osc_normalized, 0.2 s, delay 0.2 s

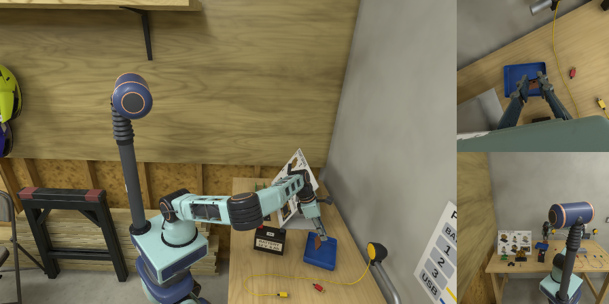R 493 -372 1005, 27 -37 -89, -81 -59 0, 21. Camera -343 -733 1781, 58 68 -44, 76 -64 2

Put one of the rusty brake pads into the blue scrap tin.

[0.001, 0.001, -0.011, 0.000, 0.000, 0.000, 0.99]
